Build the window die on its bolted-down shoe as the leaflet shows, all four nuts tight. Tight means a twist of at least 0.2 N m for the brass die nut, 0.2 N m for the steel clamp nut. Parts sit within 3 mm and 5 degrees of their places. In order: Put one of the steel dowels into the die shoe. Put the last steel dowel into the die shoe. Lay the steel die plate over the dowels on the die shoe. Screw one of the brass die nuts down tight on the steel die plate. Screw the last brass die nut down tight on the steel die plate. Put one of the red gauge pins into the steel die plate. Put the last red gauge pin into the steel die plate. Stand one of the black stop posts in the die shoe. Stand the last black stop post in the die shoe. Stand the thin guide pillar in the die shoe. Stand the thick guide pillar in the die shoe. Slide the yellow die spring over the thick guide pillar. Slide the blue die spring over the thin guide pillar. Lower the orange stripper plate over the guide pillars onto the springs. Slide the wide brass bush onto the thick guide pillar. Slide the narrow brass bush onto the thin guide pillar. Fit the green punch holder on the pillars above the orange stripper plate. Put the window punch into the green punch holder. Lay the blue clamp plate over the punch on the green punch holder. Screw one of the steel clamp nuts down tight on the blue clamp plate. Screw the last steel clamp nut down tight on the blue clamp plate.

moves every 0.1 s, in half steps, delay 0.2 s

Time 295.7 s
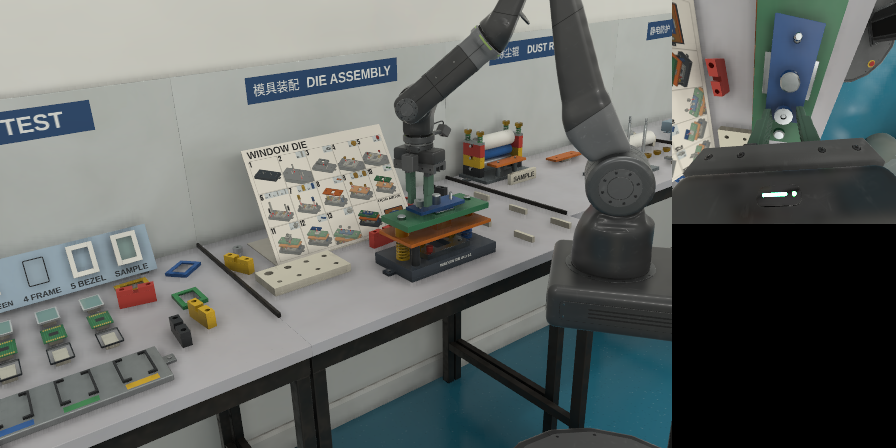C520 R540606571500600500584500445034e591481533

R500500500500398500500
R503500499500396500500
R503498499500396500500
R503498499500396500500
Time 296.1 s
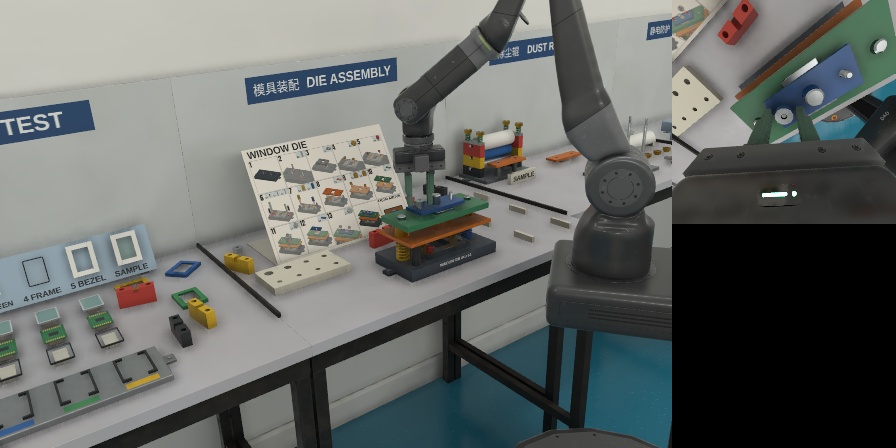C520 R540606571500600500598500521034e591481532

R500500500500396500500
R500500500500398500500
R500498500500398500500
R503498499500396500500
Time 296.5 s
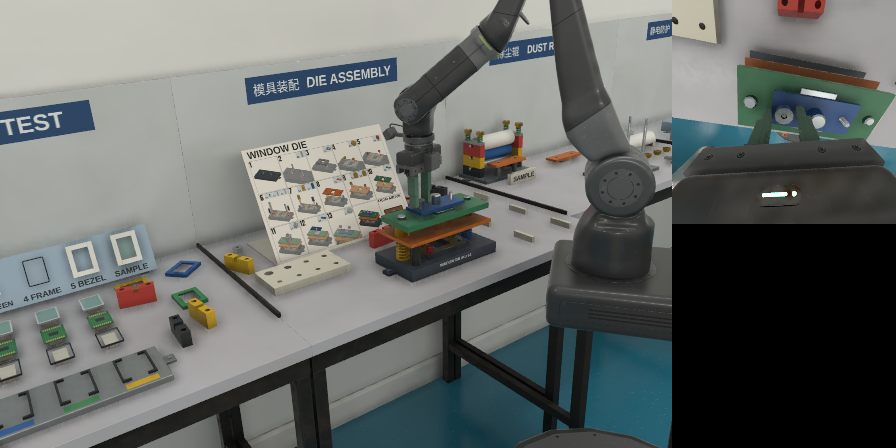C520 R540606571500600500554500584034e591481533

R503500499500396500500
R503500499499396502500
R501498498499396502500
R500498500502398501500
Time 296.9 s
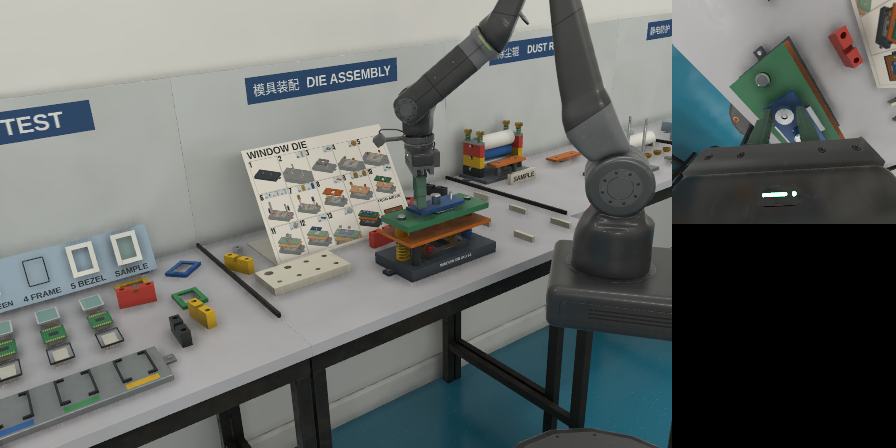C520 R540606570500600500478500598034e591481533

R502500501502398501500
R503500499500396500500
R503498499500396500500
R500498500500396500500
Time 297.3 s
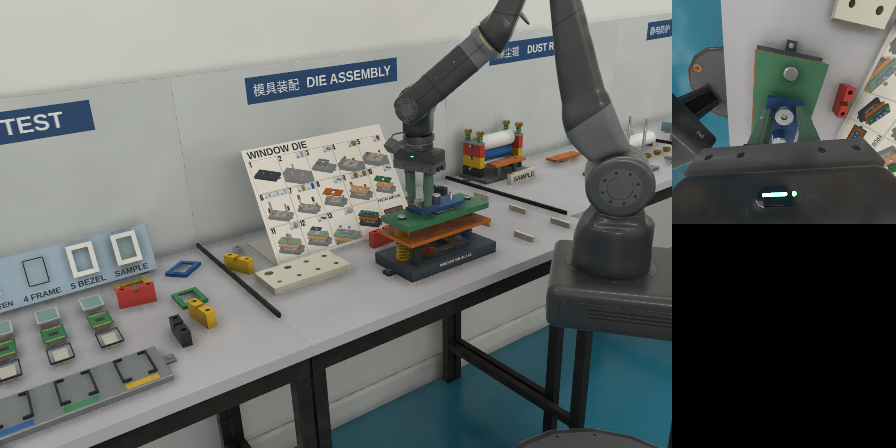C520 R540606571500600500416500554034e592481532

R500498500500396500500
R501500498500398500500
R503500499500398500500
R503500499500404500500
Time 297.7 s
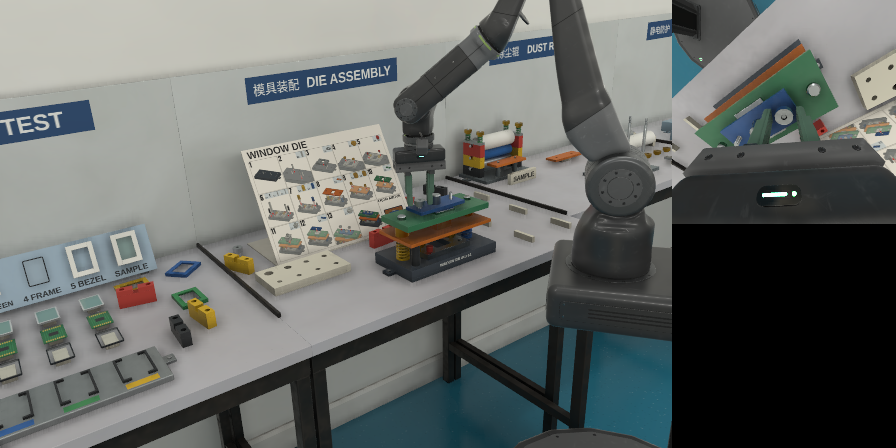C520 R540606571500600500403500478034e591481533

R502498501500440500500
R500498500499478502500
hold
R503500499502502501466
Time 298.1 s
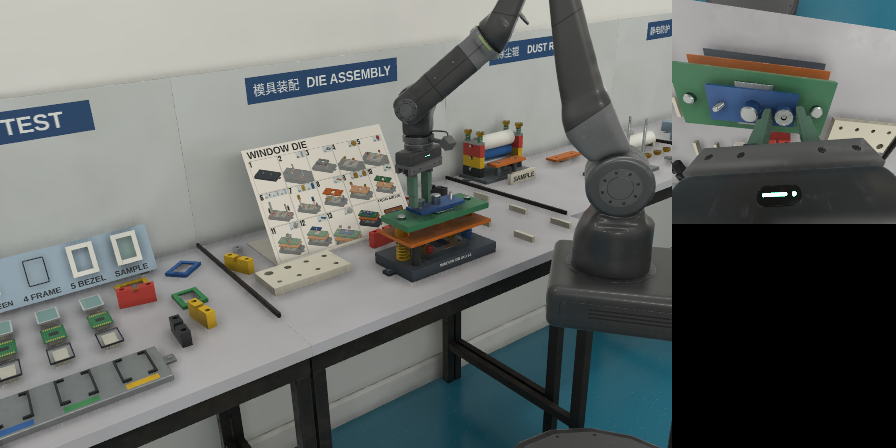C520 R540606571501600500429500429034e591481533

hold
R501498498500500500500
hold
hold
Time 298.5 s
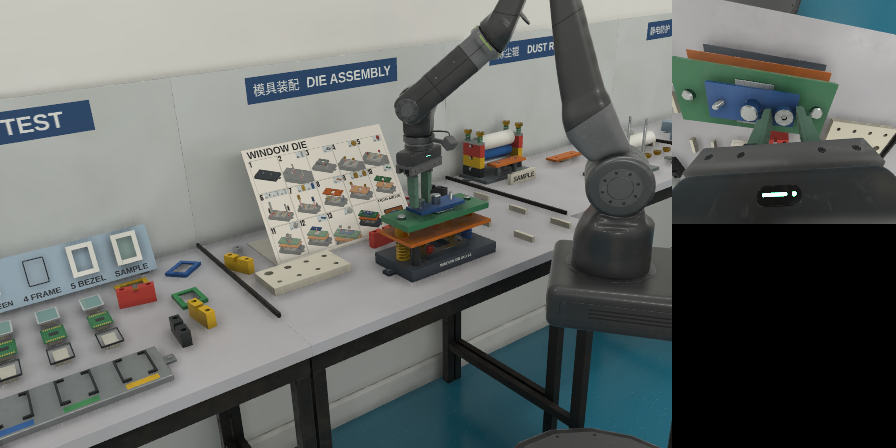C520 R540606570500600500429500429034e592481532

hold
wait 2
R503500499500546500500
R503500499500590500500
R502500501500604500500
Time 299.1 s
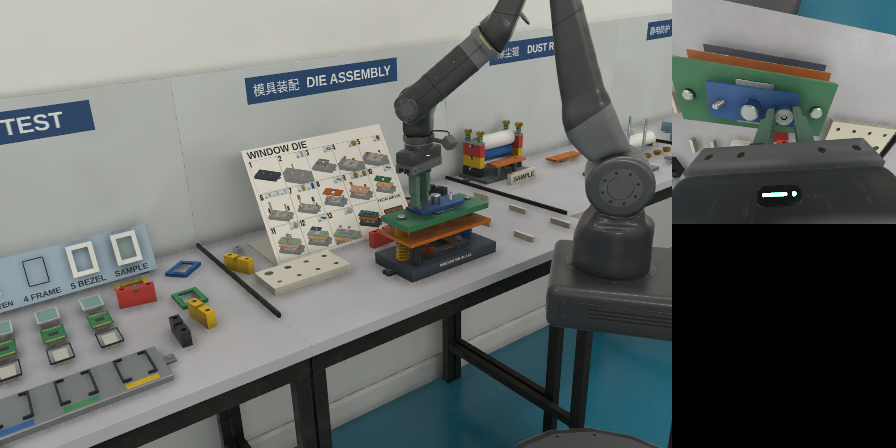C520 R540606570500600500426500432024e592481532

R502500501500604500500
R502500501500606500500
R503500499500606500500
R503500499500606500500
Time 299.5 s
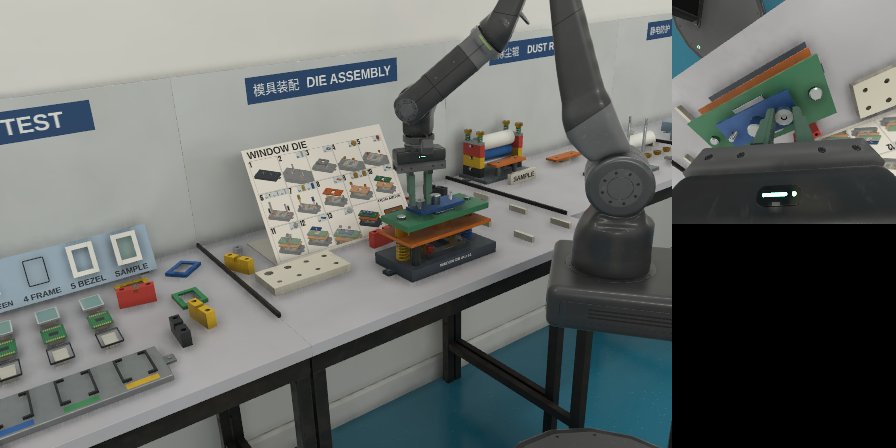C520 R540606570500600500400500505024e591481532

R503500499500606500500
R503500499500606500500
R503500499500606500500
R503500499500606500500
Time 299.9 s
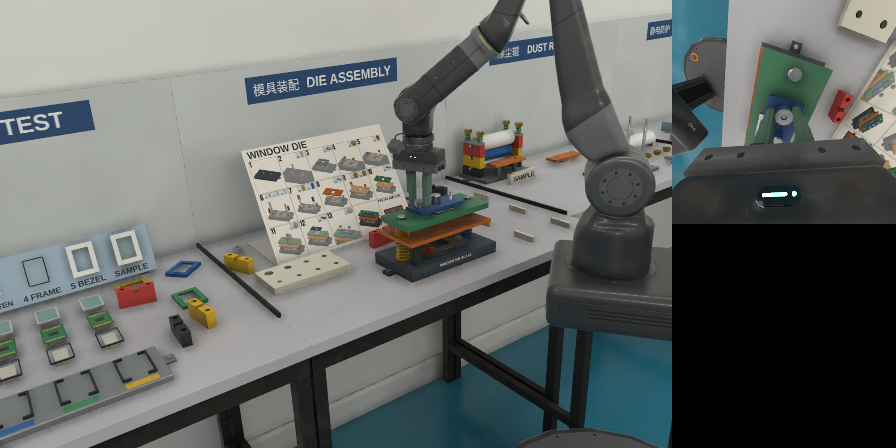C520 R539606570500600500434500575024e591481532

R504500499500606500500
R504500499500606500500
R503500499500606500500
R501500498500606500500
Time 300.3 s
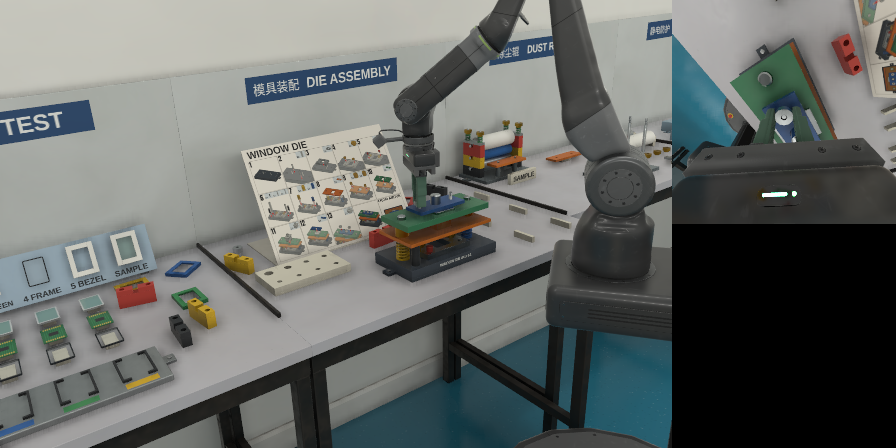C520 R540606571500600500509500600024e591481532

R503500499500606500500
R503500499500606500500
R503500499500606500500
R503500499500606500500
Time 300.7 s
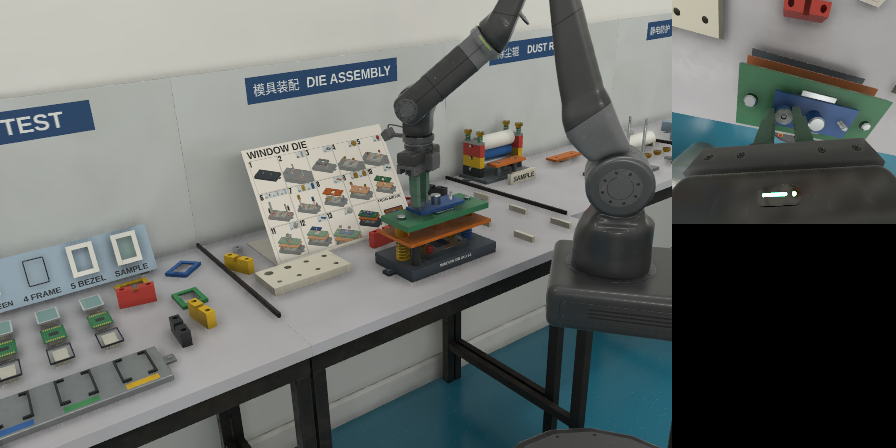C520 R540606571500600500578500562023e591481532

R503500499500606500500
R503500499500606500500
R503500499500606500500
R503500499500606500500
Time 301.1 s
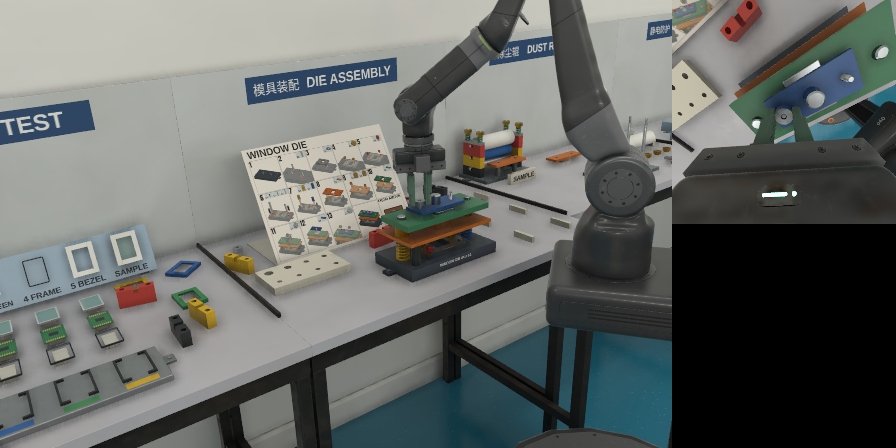C520 R540606571500600500599500486023e591481532

R503500499500606500500
R503500499500606500500
R503500499500606500500
R503500499500606500500
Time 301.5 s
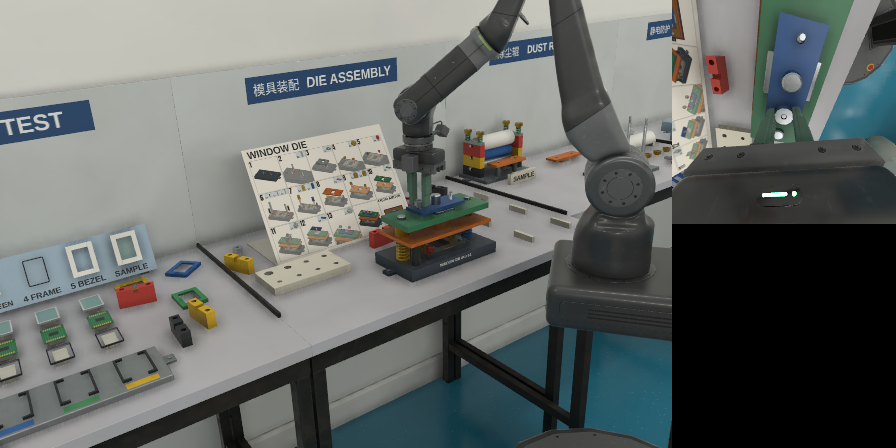C520 R539606571500600500559500419023e591481532

R503500499500598500500
R503500499500562500500
hold
hold
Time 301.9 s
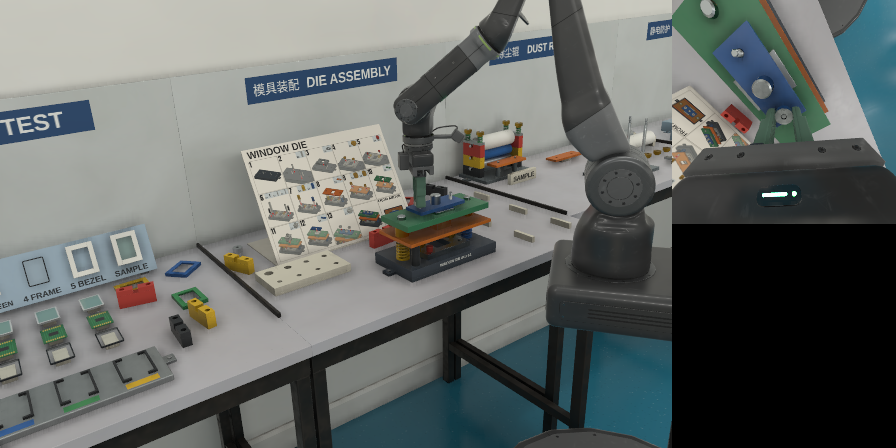C520 R539606571500600500489500401023e591481533

R503500499500500500500
R503500499500500500511
hold
hold
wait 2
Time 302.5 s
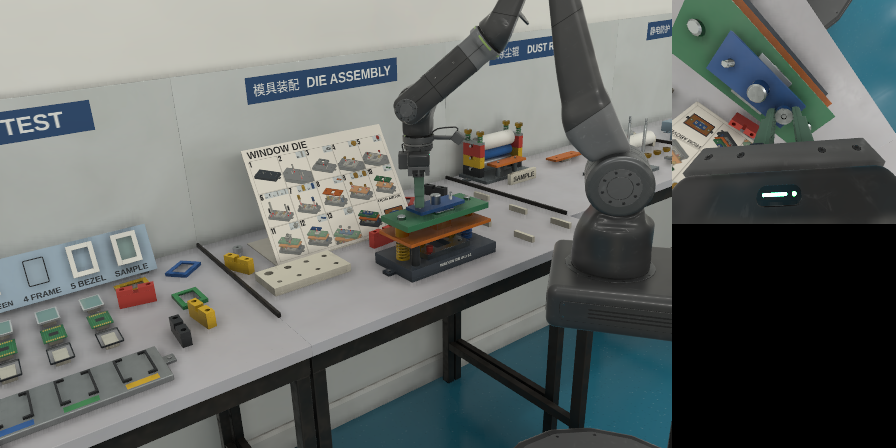C520 R539606571500600500485500401025e591481533

hold
R501498498500492500500
R501498498500454500500
R502500501500414500500
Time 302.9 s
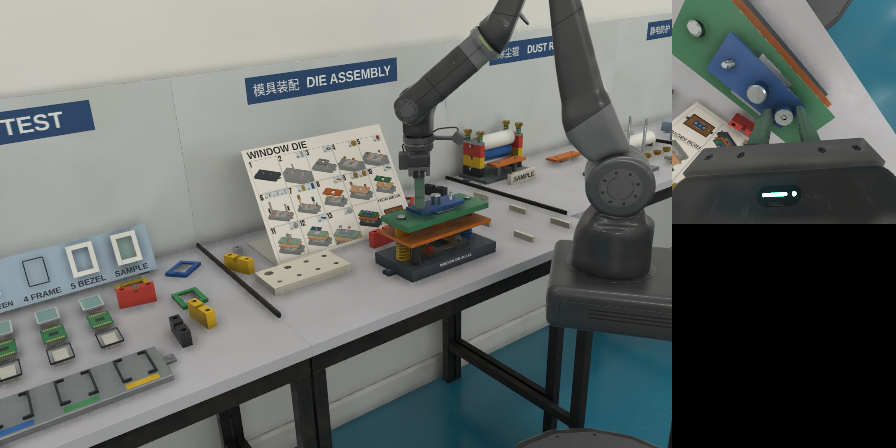C520 R540607570500600500487500401034e591481533

R502500501500394500500
R500498500500390500500
R501498498500390500500
R503500499500392500500
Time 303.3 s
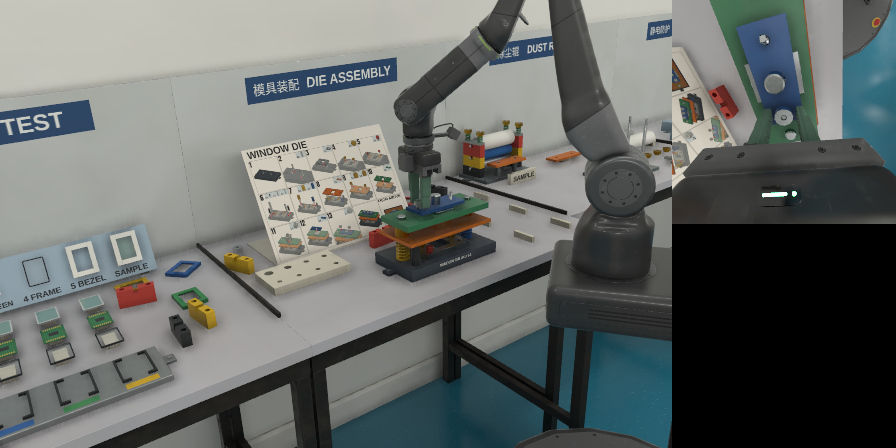C520 R540606571500600500557500418034e591481533

R503500499500392500500
R502498501500390500500
R500498500500390500500
R501500498500392500500
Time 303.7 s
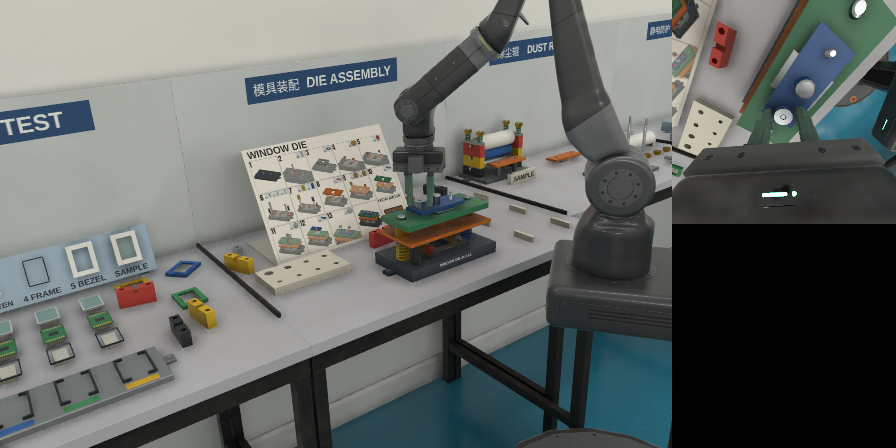C520 R540607571500600500599500487034e591481533

R501500498500392500500
R503498499500390500500
R502498501500390500500
R502500501500392500500
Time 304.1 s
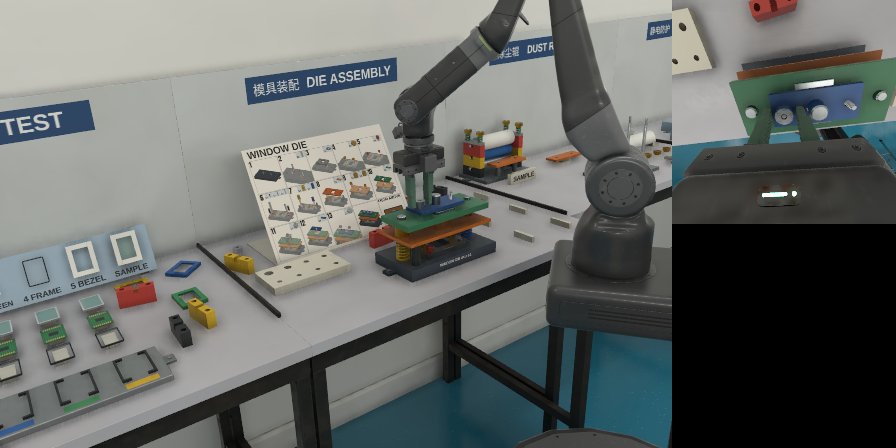C520 R540606570500600500576500565034e591481532

R500500500500392500500
R501498498500390500500
R503498499500390500500
R503500499500392500500
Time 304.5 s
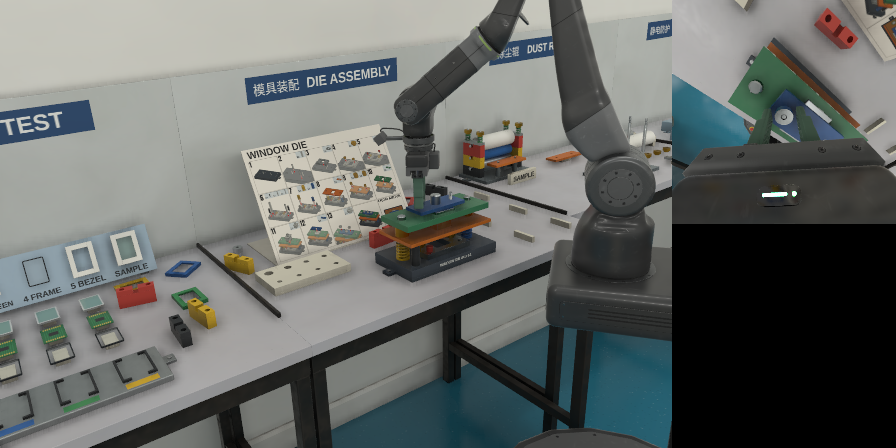C520 R540607571500600500504500600034e591481533

R503500499500392500500
R500498500500390500500
R500498500500390500500
R501500498500390500500
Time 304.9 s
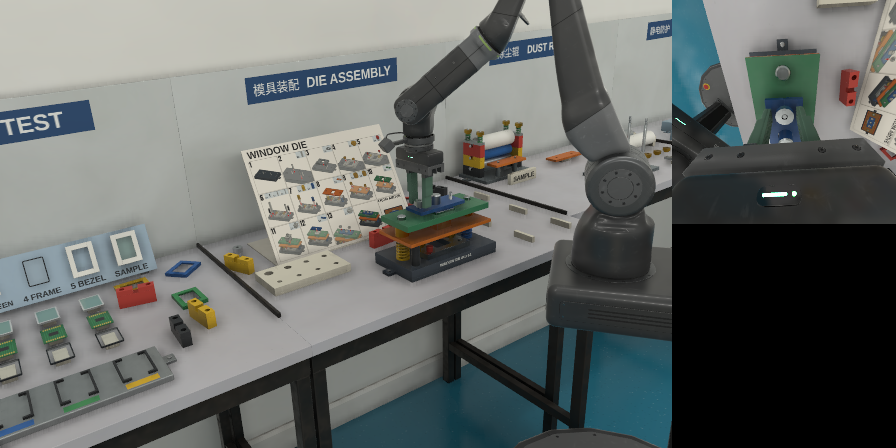C520 R540606571500600500429500570034e591481533

R503500499502390501500
R503498499502392501500
R503498499500392500500
R500500500500398500500
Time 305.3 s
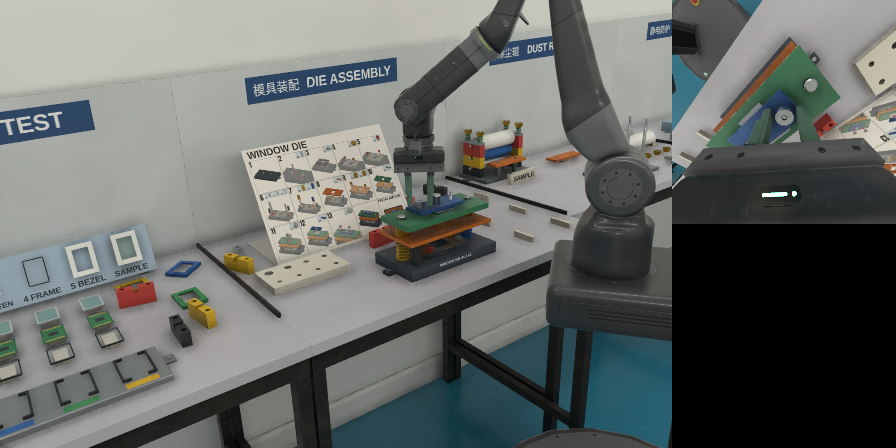C520 R540606570500600500400500494034e591481532

R500500500500436500500
hold
hold
R502498501499500502466
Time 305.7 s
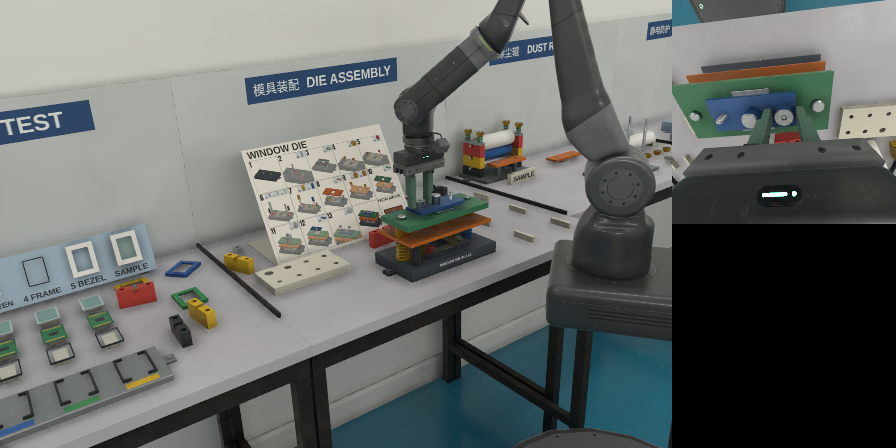C520 R540607570500600500415500448034e591481532

hold
hold
hold
hold
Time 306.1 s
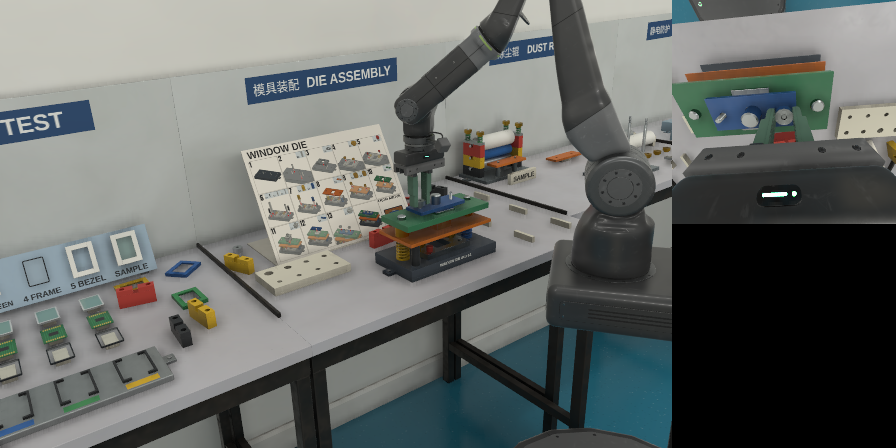C520 R540606571500600500415500448024e591481533

hold
R503500499500546500500
R503500499500594500500
R503500499498608499500
R503500499498608499500
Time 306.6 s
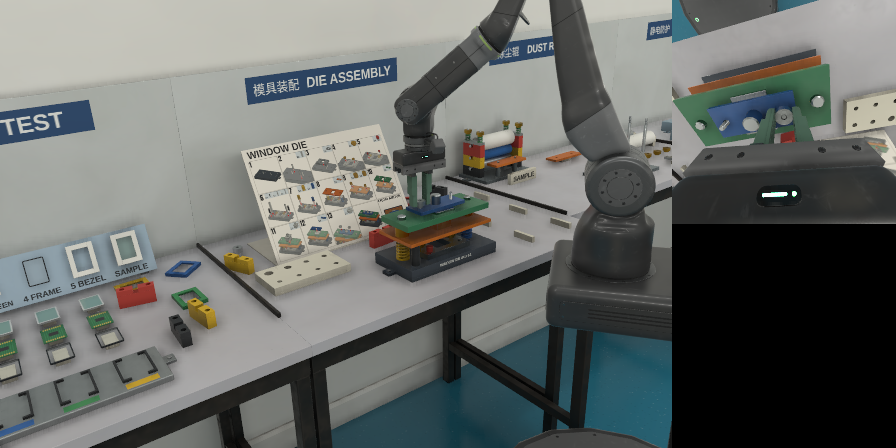C520 R540606571499600500402500480023e591481532

R503500499500610500500
R503500499500610500500
R503500499498610499500
R503500499498610499500
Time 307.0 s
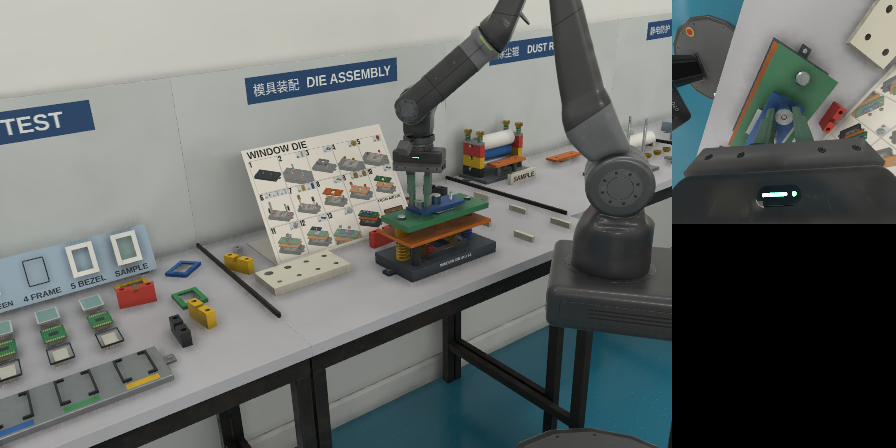C520 R540607571500600500419499559023e591481532

R503500499500610500500
R503500499498608499500
R503500499498608499500
R503500499500610500500
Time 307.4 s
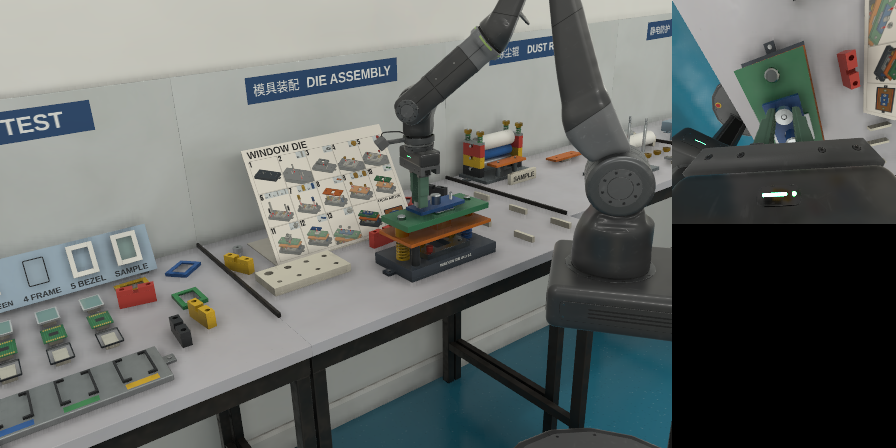C520 R540607571500600500489500599023e591481533

R503500499500610500500
R503500499499610502500
R503500499499610502500
R503500499500610500500
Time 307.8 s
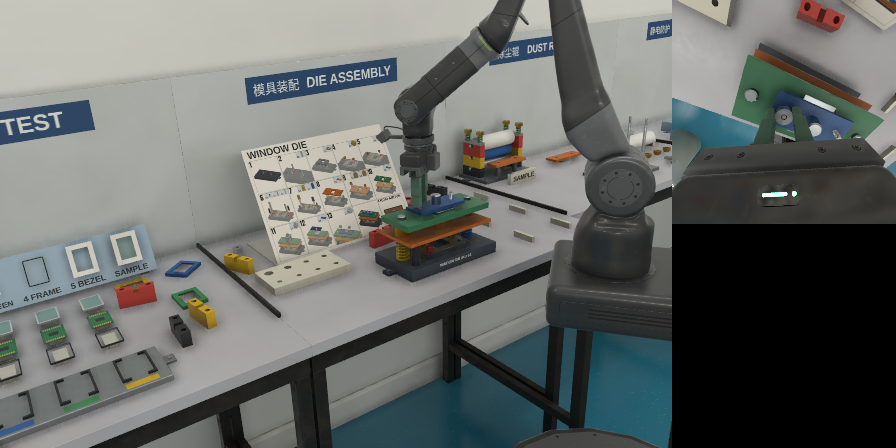C520 R540607571500600500566500575023e591481532

R503500499500610500500
R503500499499608502500
R503500499499608502500
R503500499499610502500
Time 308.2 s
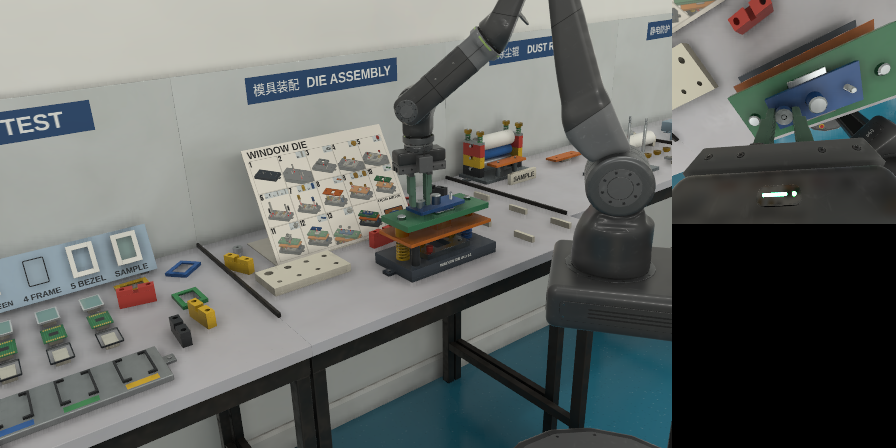C520 R540607571500600500600500501023e591481533

R503500499499610502500
R503500499500610500500
R503500499500610500500
R503500499500610500500
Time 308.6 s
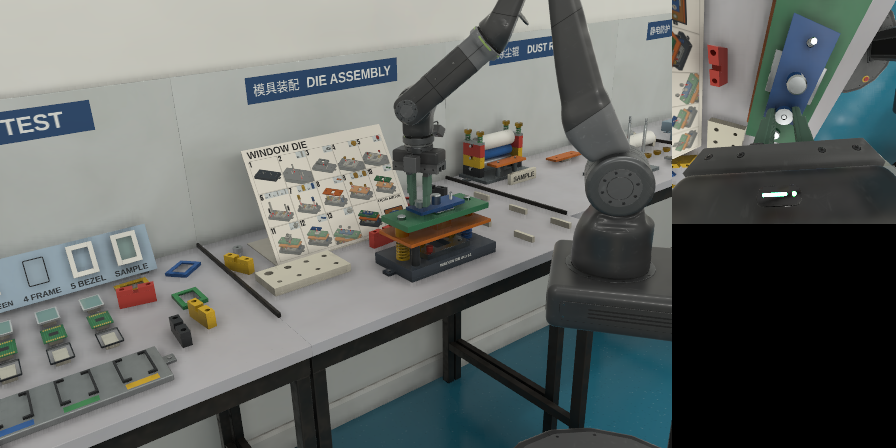C520 R540607571500600500568500427023e591481533

R503500499500608500500
R503500499500602500500
R503500499500564500500
R503500499500522500500
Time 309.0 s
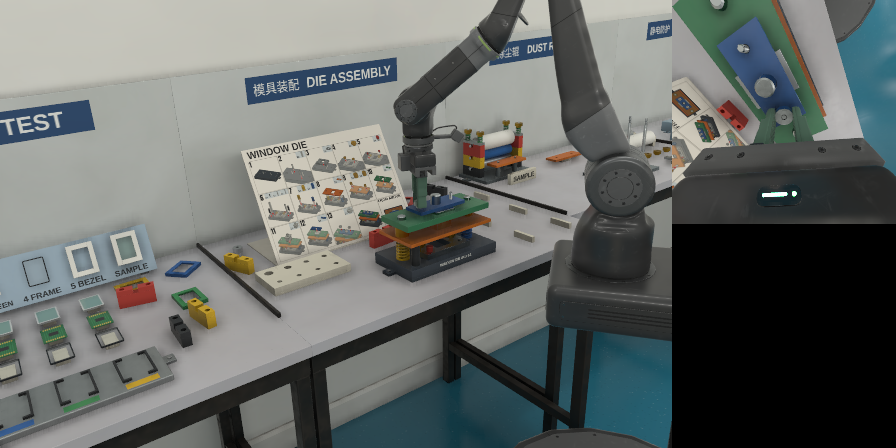C520 R540607571500600500494500400023e591481533

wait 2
R503500499500498500511
hold
R503500499500500500500
hold
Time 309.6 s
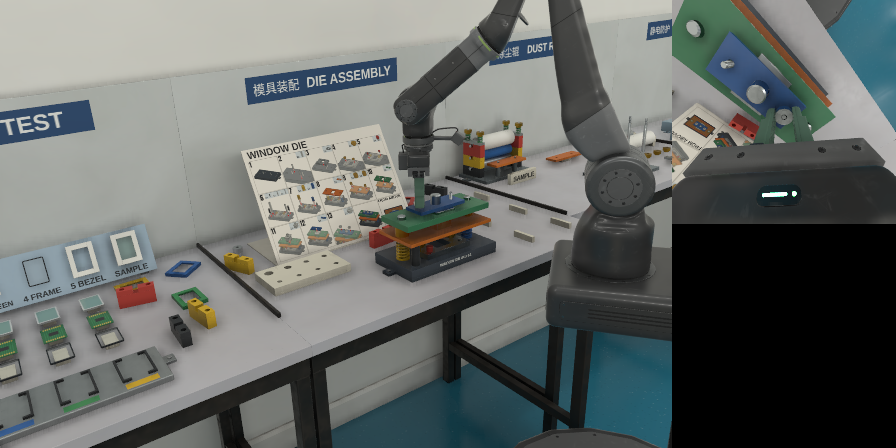C520 R540607571500600500484500401023e591481533

hold
hold
R500498500500476500500
R500498500500434500500
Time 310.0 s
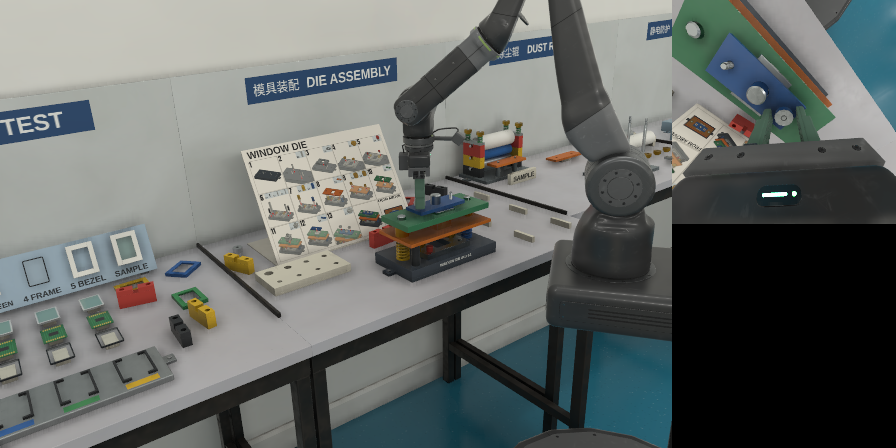C520 R540607571500600500484500401034e591481533

R501498498500406500500
R501500498500398500500
R501500498499398502500
R502498501499398502500
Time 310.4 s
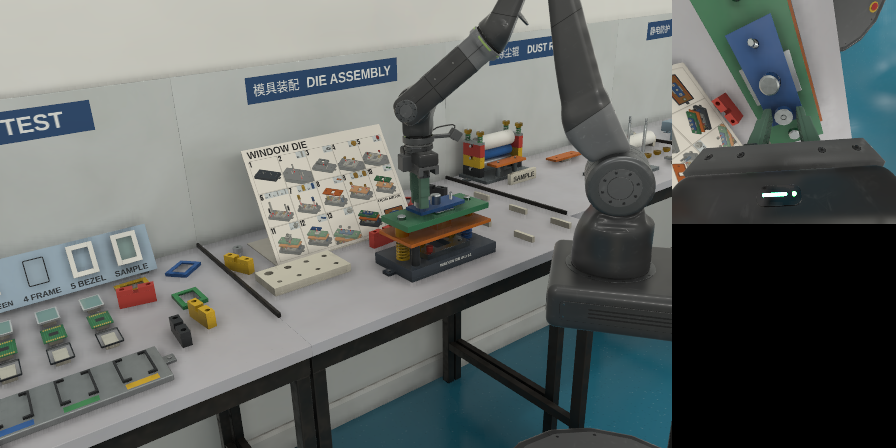C520 R540607570501600500544500410034e591481533

R502498501500396500500
R503500499500396500500
R501500498500398500500
R500498500500398500500
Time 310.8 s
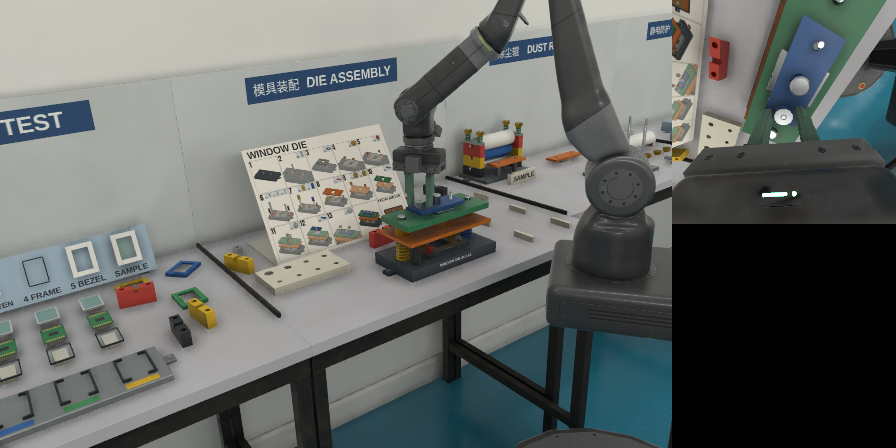C520 R540607570500600500595500468034e591481533

R500498500500396500500
R503500499500396500500
R503500499500398500500
R503498499500398500500
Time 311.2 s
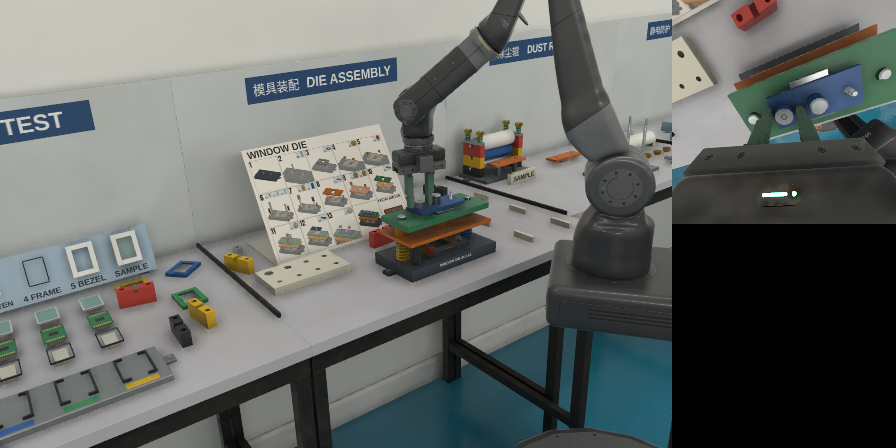C520 R540607570500600500589500545034e591481533

R500498500500398500500
R500500500500396500500
R501500498500396500500
R503498499499398502500
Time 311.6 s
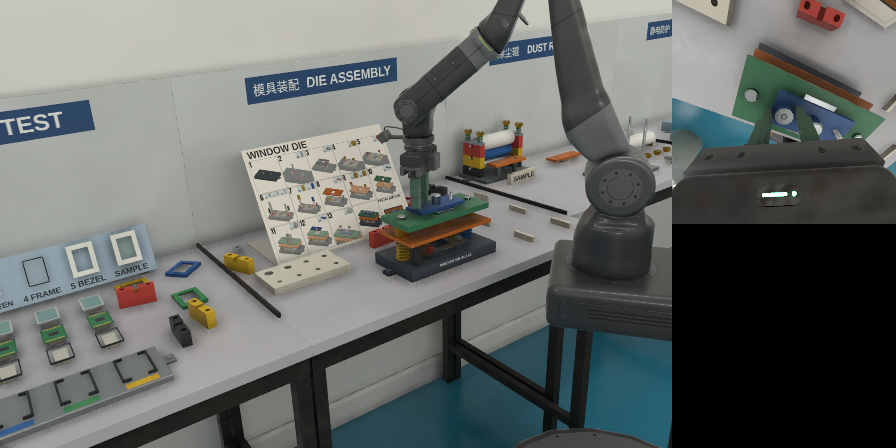C520 R540607571500600500532500595034e591481533

R503498499499398502500
R502500501502398501500
R500500500502396501500
R501498498500396500500
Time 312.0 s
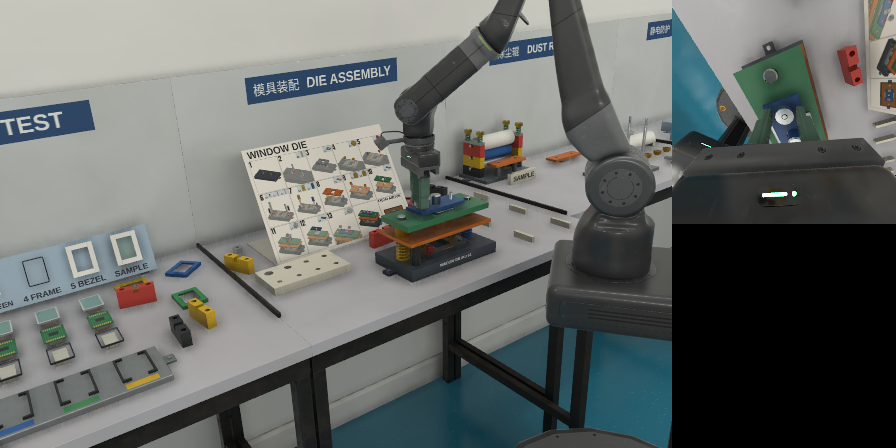C520 R540607571500600500456500590034e591481533

R503498499500398500500
R502498501500398500500
R502500501500396500500
R501500498500396500500
